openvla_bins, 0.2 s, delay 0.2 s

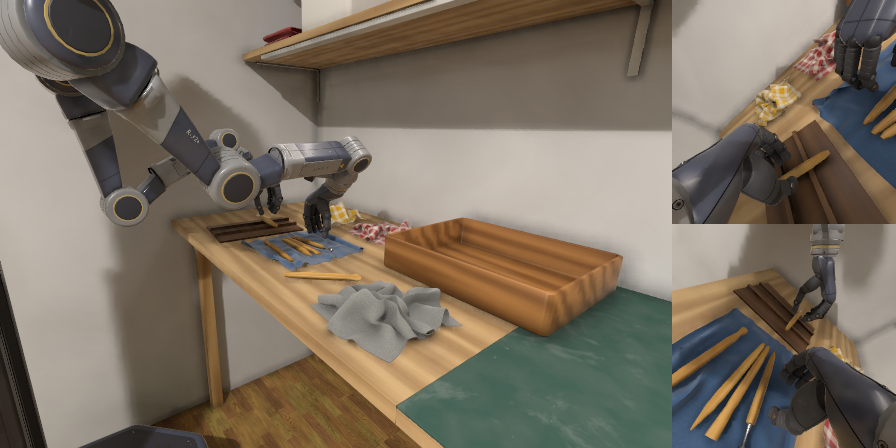R -48 18 956, -2 96 28, -64 -22 74, 40, tips 14 19 124, 21 75 125, 4 74 125, -13 75 122, -27 76 109. L -208 -42 1096, -2 96 28, -84 14 -53, 24, tips 15 -27 124, 21 -67 126, 4 -66 125, -13 -67 122, -28 -69 109. Base. Camera 1070, 1 -96 -27

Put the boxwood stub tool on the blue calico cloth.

128 135 130 128 128 128 108 128 128 128 128 128 128 128 128 128 128 128 128 128 128 128 128 134 129 128 128 128 64 128 128 128 128 128 128 128 128 128 128 128 128 128 128 128 128 128 128
